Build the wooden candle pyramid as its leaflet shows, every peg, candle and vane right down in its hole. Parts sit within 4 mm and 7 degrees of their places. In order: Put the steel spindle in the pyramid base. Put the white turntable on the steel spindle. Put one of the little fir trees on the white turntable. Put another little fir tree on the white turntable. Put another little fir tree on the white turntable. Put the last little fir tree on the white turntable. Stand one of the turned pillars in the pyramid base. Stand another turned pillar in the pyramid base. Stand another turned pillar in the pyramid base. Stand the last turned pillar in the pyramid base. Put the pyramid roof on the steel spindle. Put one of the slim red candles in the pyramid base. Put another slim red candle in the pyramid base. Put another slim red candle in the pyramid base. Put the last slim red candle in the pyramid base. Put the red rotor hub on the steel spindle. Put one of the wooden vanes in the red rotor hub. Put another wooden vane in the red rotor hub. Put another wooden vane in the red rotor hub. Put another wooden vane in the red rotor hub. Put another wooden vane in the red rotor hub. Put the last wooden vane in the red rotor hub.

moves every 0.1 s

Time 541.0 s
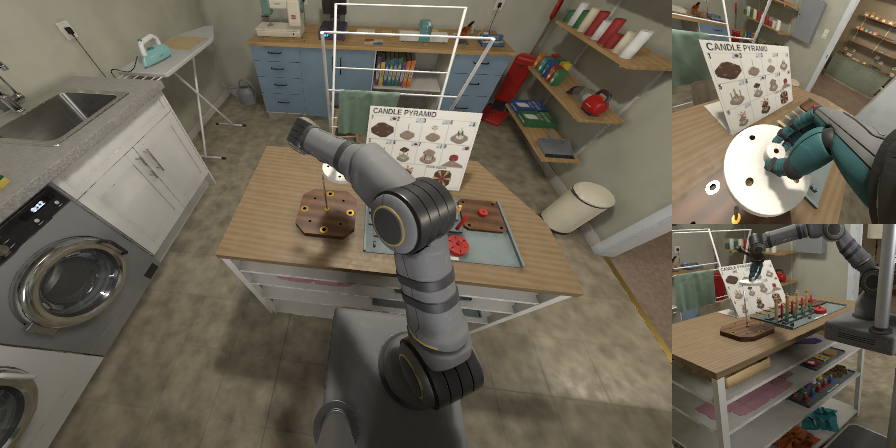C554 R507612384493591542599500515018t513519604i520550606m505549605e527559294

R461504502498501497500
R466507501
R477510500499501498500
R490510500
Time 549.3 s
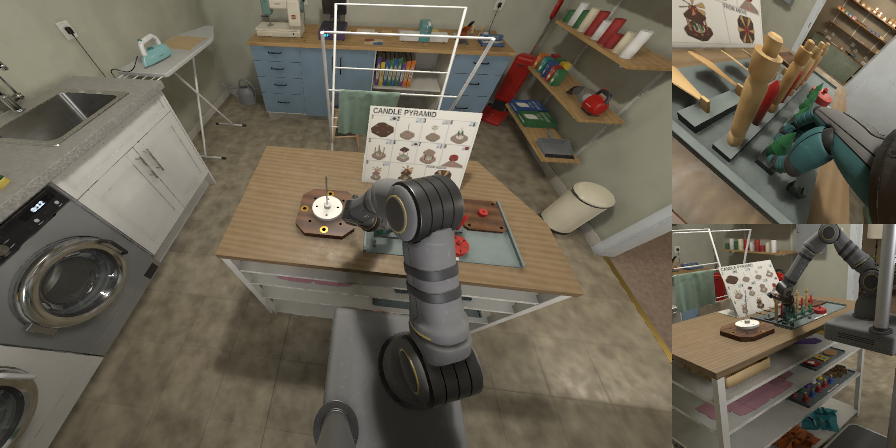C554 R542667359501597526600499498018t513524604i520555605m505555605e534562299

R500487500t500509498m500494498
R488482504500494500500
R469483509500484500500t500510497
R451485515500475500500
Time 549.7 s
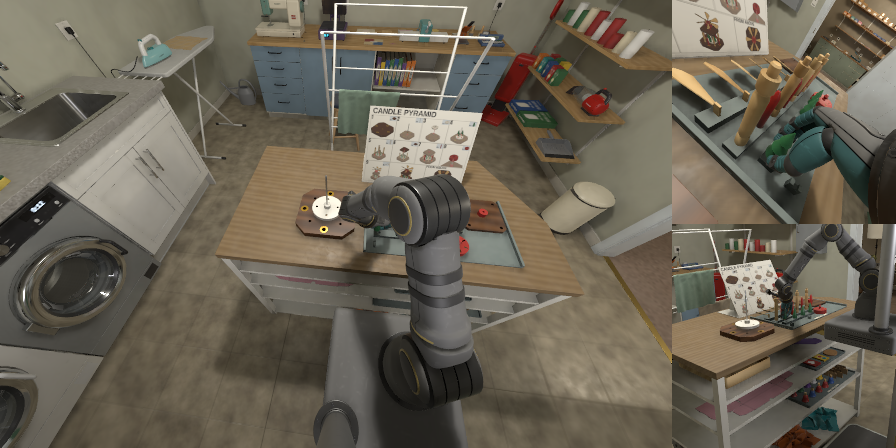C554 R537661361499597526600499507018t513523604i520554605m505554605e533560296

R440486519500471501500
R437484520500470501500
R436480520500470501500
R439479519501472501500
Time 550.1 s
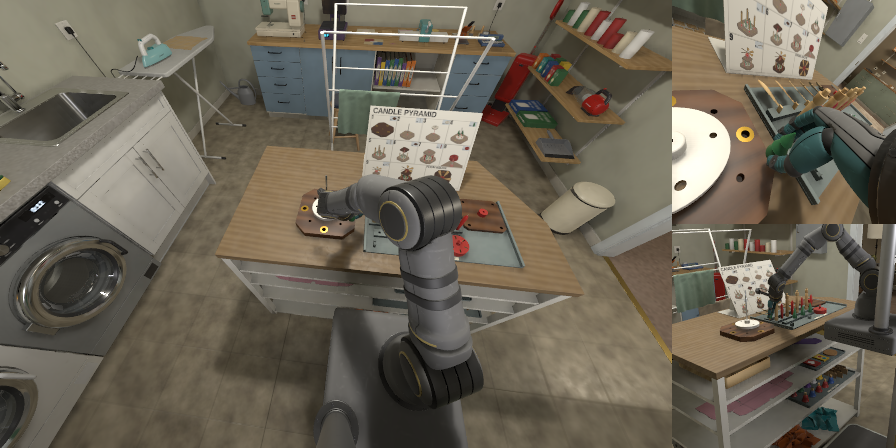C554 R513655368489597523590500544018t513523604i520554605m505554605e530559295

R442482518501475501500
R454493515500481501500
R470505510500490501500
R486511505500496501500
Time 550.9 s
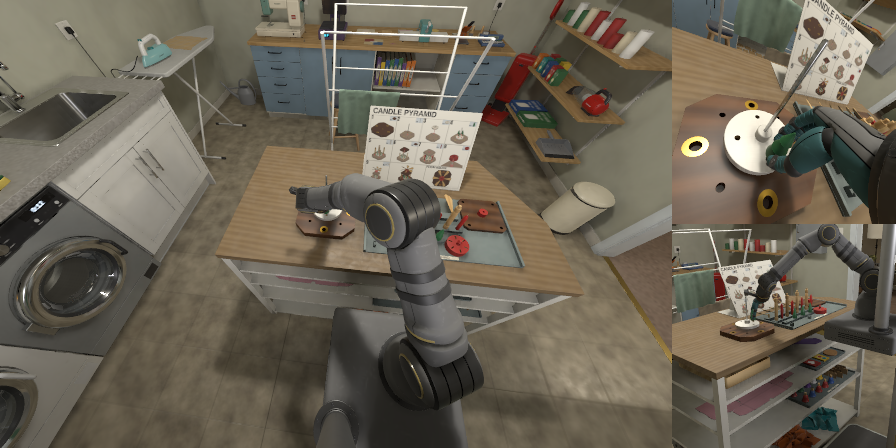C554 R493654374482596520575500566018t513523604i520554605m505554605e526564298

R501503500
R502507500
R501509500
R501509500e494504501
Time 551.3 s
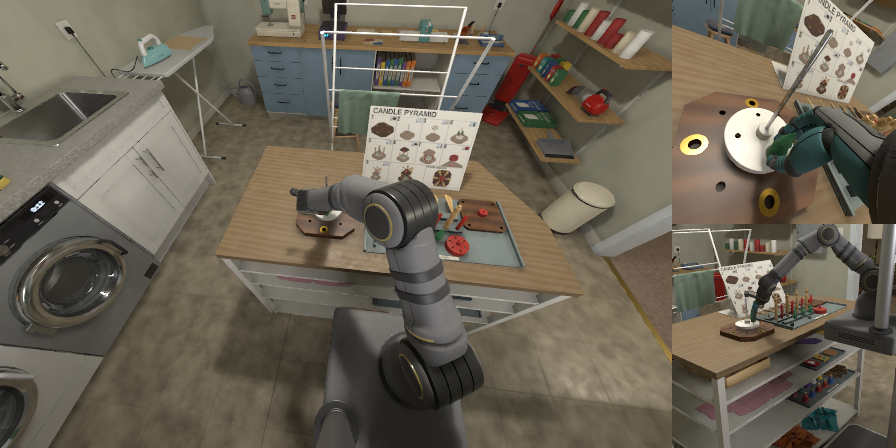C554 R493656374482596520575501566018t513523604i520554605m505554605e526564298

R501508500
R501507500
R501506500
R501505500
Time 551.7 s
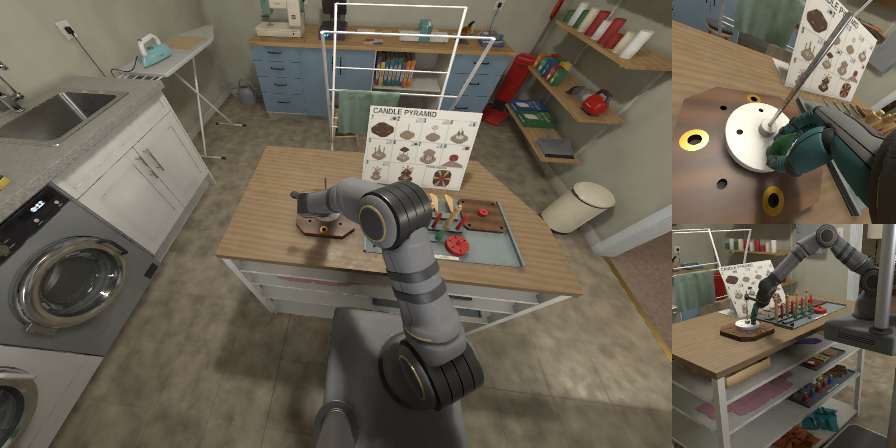C554 R493659374482596520575500566018t513523604i520554605m505554605e524566299

R501503500
hold
hold
Rt499507498i500496499m500496499
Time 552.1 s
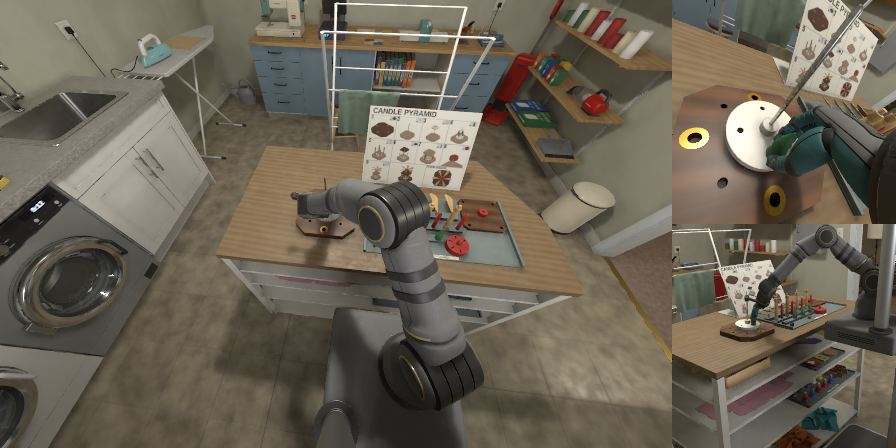C554 R493660374482596520575500566018t513523604i520554605m505554605e524566299

Rt500503500i500499500m500499500
Rt500499500i500501500m500501500
Ri500502500m500501500
Rt500499500i500502500m500502500
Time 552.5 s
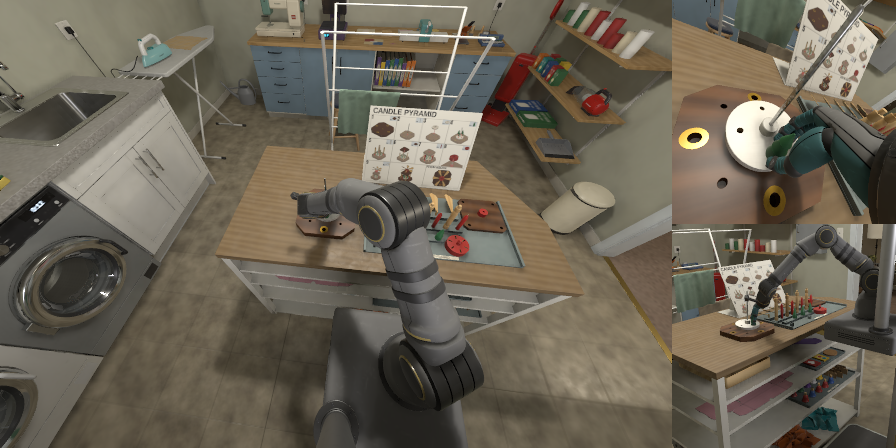C554 R493660374482596520575500566021t512522605i520555605m505555605e524566299

R501500500t500498500i500503500m500503500
Rt500494500i500507500m500506500
Rm500506500
hold
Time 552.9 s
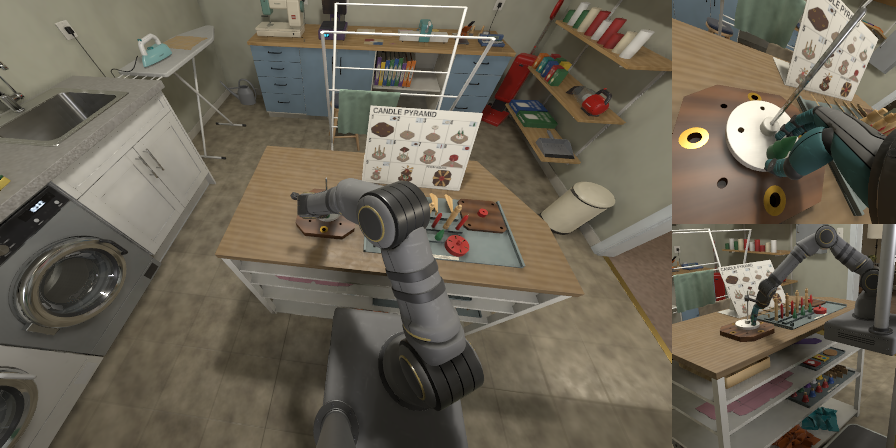C554 R493660374482596520575500566031t512517604i520561606m505561605e524566299

Rt500499500
R502498500
R504492499
R509487495499499499500
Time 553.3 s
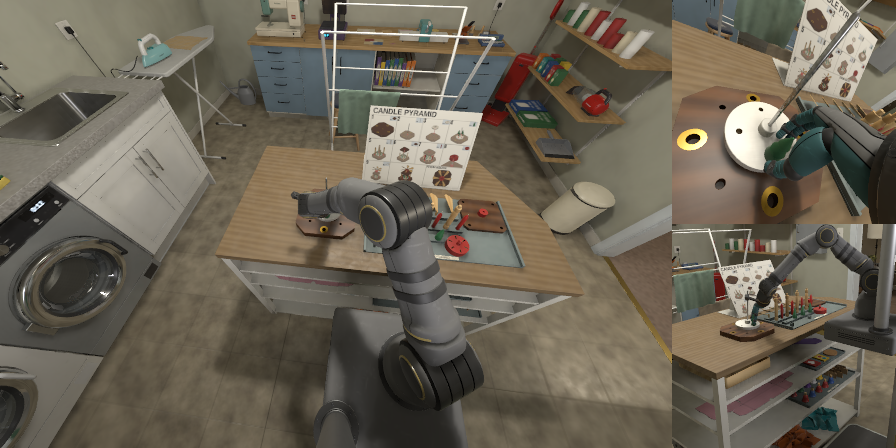C554 R494658373482596520575500566034t512516604i520563606m505563605e524565299

R521489485496492495500
R533496474493484490500
R544504465491478486500
R548510462490474484500
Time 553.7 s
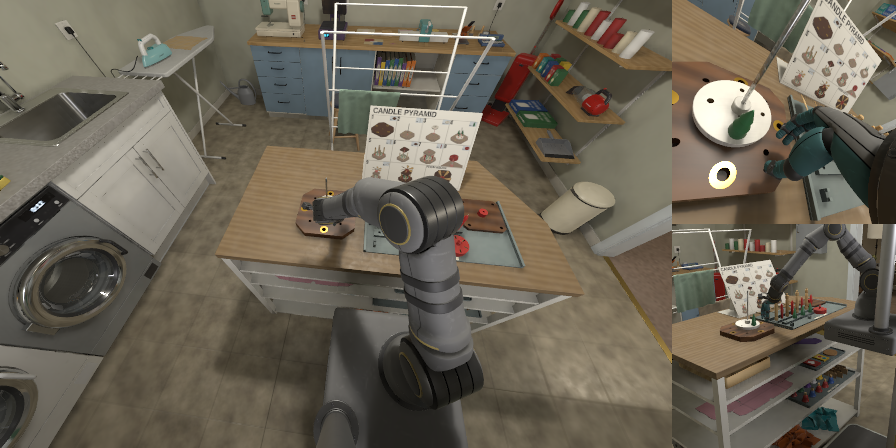C554 R504657365490599510562498578034t512516604i520563606m505563605e530558293

R551509467490473483500
R553504474490472481500
R556495485492472480500
R559488495494472480500
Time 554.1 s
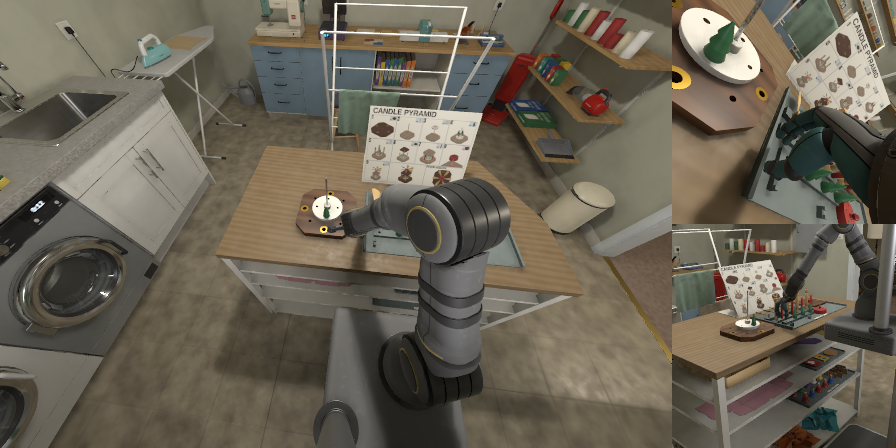C554 R525659354513599499529497596034t512516604i520563606m505563605e536552285

R560481504496473481500
R560478509498474481500
R558480510499474481500
R553487508499476482500
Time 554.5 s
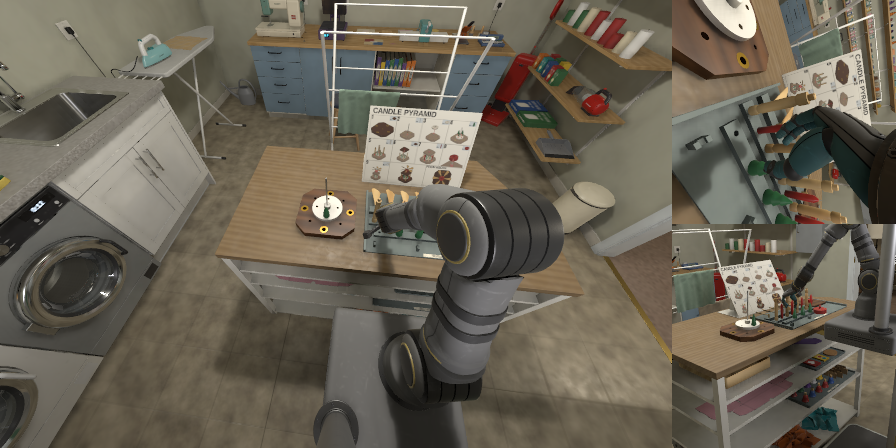C554 R548651357537593505493497600034t512516604i520563606m505563605e543548279

R538500504500482486500
R522510500501489491500
R508511498
hold
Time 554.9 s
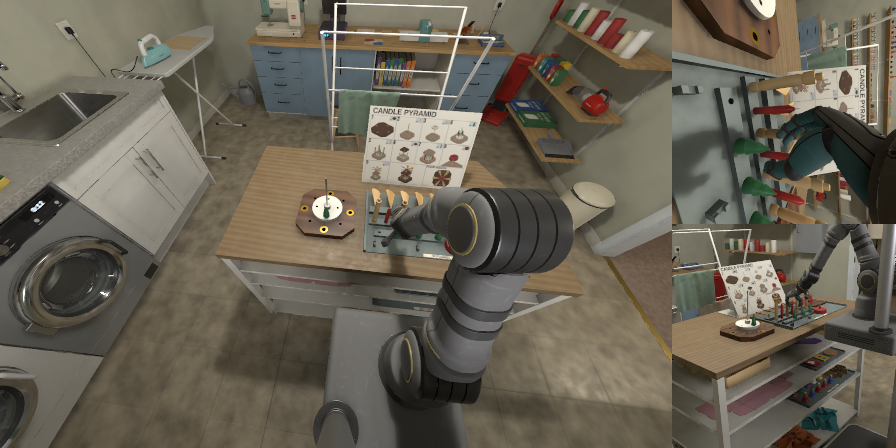C554 R559653358548587513475499597034t512516604i520563606m505563605e546548280

hold
hold
R500507501499500500500
R500515501
R500525501
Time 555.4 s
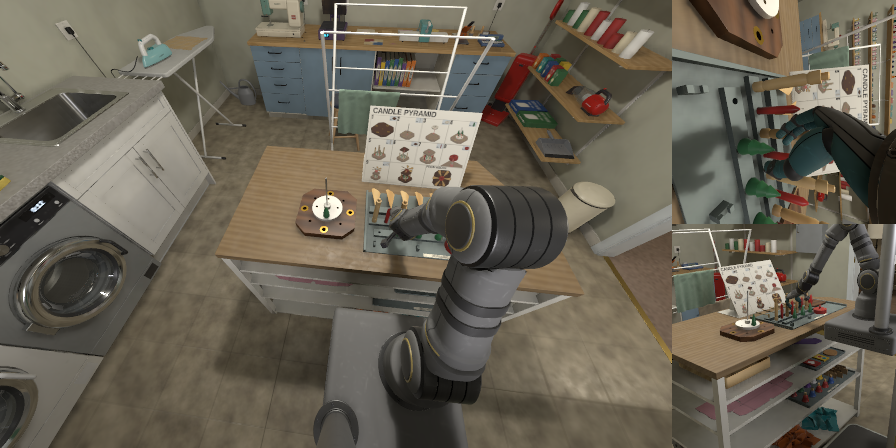C554 R559655358548587512475500597034t512516604i520563606m505563605e547549282

R500529501
R501527501
R500520500
R501511500500500501500
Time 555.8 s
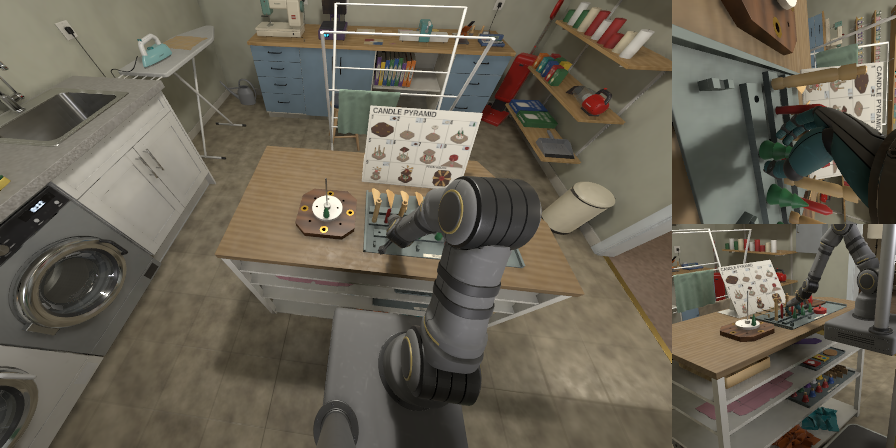C554 R559665358548587512475500597034t512516604i520563606m505563605e548554290

hold
hold
R500499500
hold
Rt501506500i500494500m500495500
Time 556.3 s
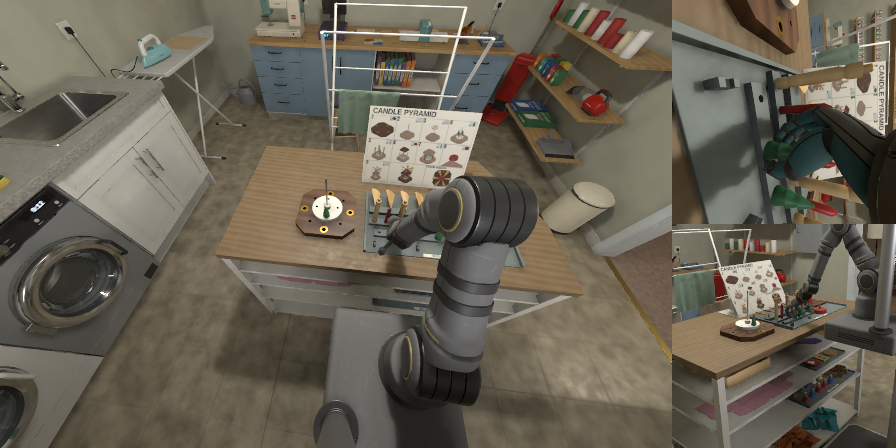C554 R559666358548587512475500597033t512516604i520562606m505563605e549555291

hold
Rt500505500i500494500m500495500
Rt500504500i500494500m500495500
Rt500504500i500494500m500495500
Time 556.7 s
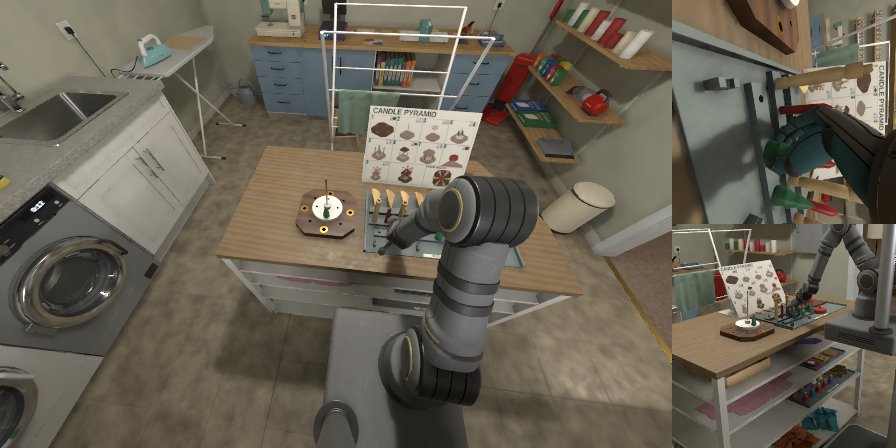C554 R559666358548587512475500597021t513522605i520555606m505556605e549555291

Rt500499500i500498500m500495500
Rt500501500i500498500m500499500
Rt500506499i499496499m500498499
Rt501511497i499495498m500497498
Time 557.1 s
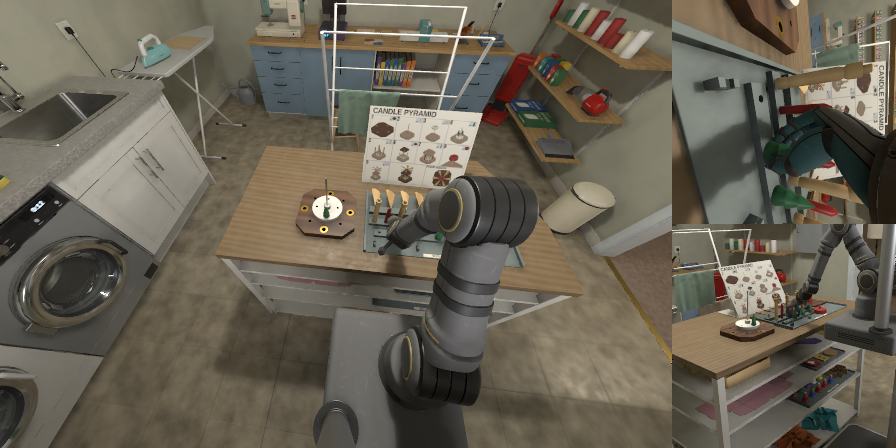C554 R559666358548587512475500597019t512522605i520553606m505554606e549555291

Rt501513496i499494498m500496498
R500496500m500496498
R500488500i499493498m500495498
R490480499
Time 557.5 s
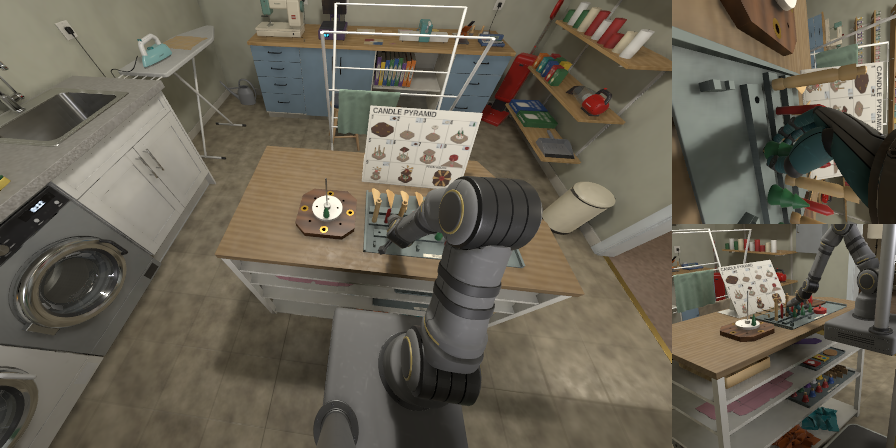C554 R558665358548587512475500597018t512523604i520554606m506554605e548554290

R471475498
R452474498
R440475497
R436476497500501500500
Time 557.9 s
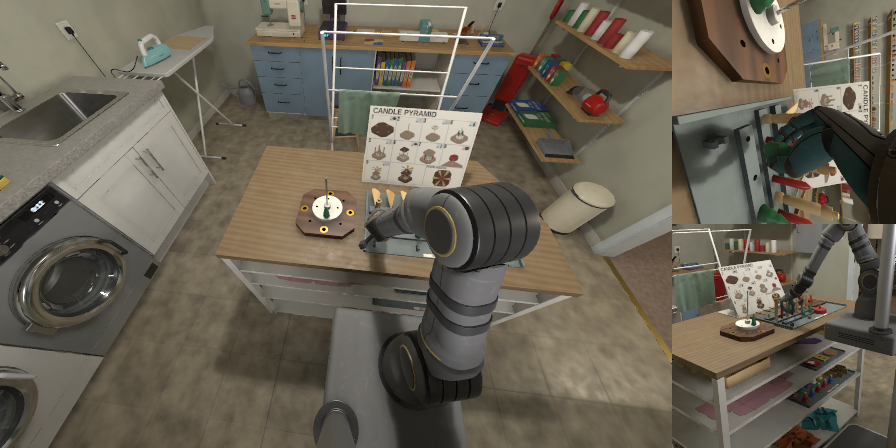C554 R543655357548587512475500597018t512523604i520553606m506554605e541549282

R434477496501501500500
R435477497
R434478497
R434480502500501501500
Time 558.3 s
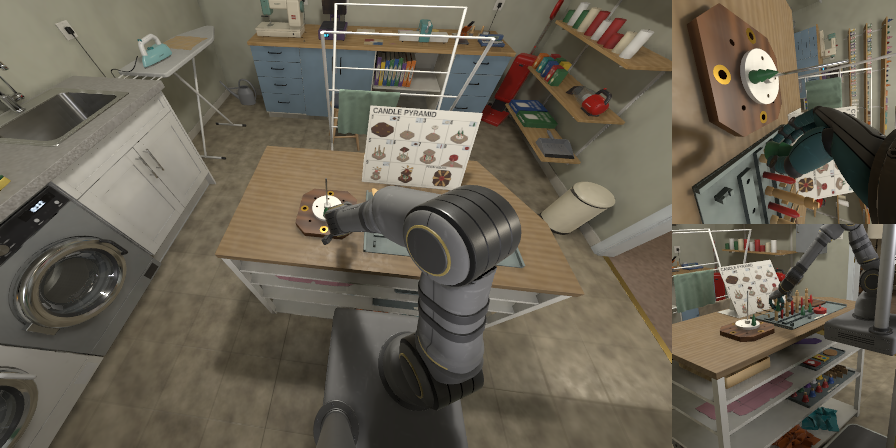C554 R515645356548587513476499597018t512523604i520553606m506554605e534549279

R434485510501502501500
R437492522502502501500
R441499532503502501500
R446506541503502502500t502511497
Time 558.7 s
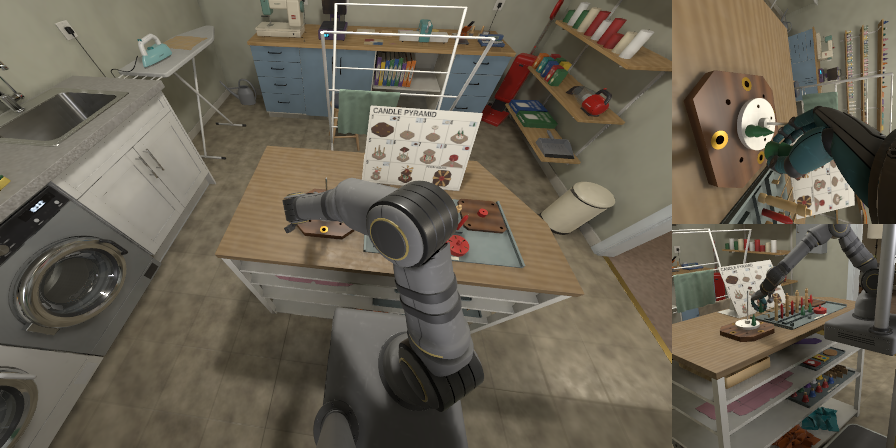C554 R493643362548587513479497598018t512523604i520553606m506554605e525555287

R451511547504502502500
R465516547504502502500
R485522541
R504522531503501501500
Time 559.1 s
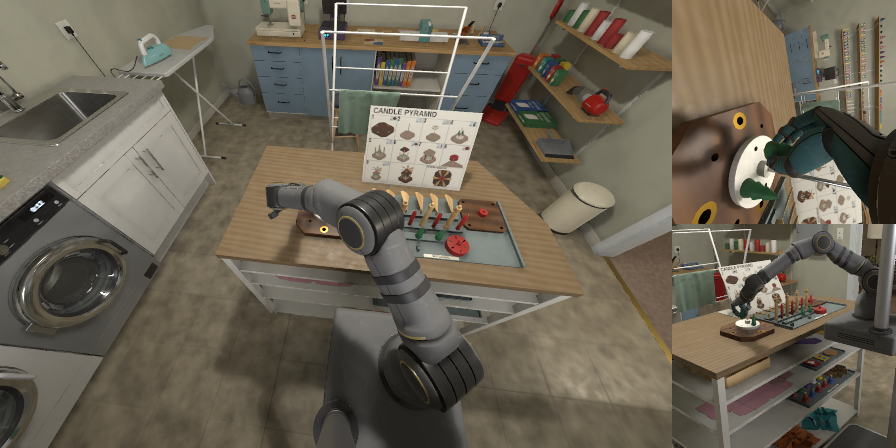C554 R479650380547587514482494598018t513523604i520553606m506554605e516572299

R515518519
R516511509
hold
hold
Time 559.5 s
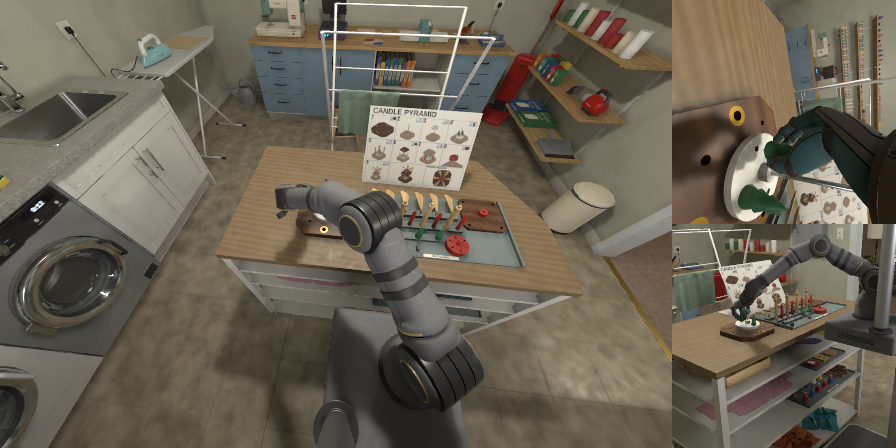C554 R483654384547587516482492598018t513523604i520553606m506554605e516575302

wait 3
R502499500
hold
R502499500
hold
hold
R501503501499499502500
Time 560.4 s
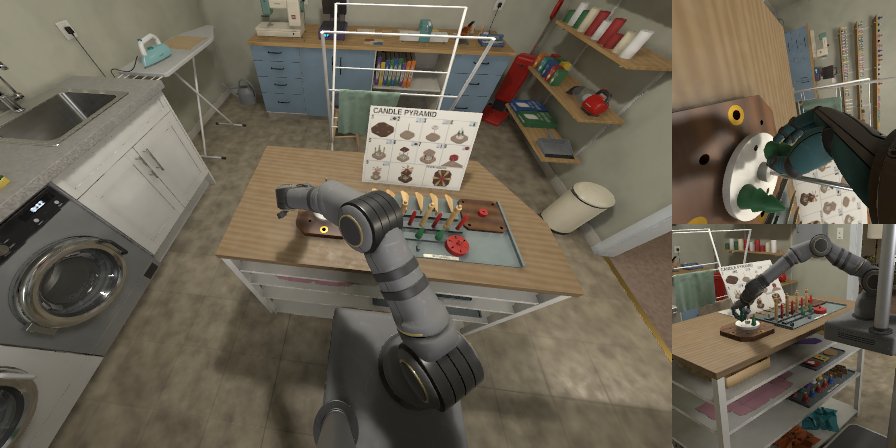C554 R483654384546587516482492598018t513523604i520553606m506554605e516575302

R501506502498499504500
R501507502498499504500
R501506501499499503500
R500505501
